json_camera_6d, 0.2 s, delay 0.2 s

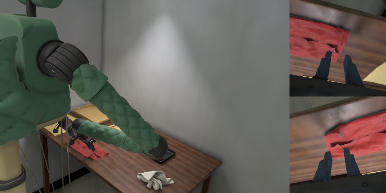R -332 324 1553, 20 75 63, -74 -30 60, 25. L -491 262 1679, 20 75 63, -75 -30 59, 26. Base. Camera 957, 9 -93 -35
{"right": {"position": [-0.332, 0.324, 1.553], "rotation": [-0.637, 0.587, -0.500, -0.744, -0.298, 0.598], "gripper": 0.025}, "left": {"position": [-0.491, 0.262, 1.679], "rotation": [-0.635, 0.590, -0.499, -0.746, -0.301, 0.594], "gripper": 0.026}, "base": [0.000, 0.000, 0.000]}

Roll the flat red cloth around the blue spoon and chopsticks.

{"right": {"position": [-0.335, 0.328, 1.553], "rotation": [-0.667, 0.381, -0.640, -0.744, -0.298, 0.598], "gripper": 0.025}, "left": {"position": [-0.495, 0.266, 1.679], "rotation": [-0.666, 0.385, -0.639, -0.745, -0.301, 0.595], "gripper": 0.026}, "base": [0.000, 0.000, 0.000]}
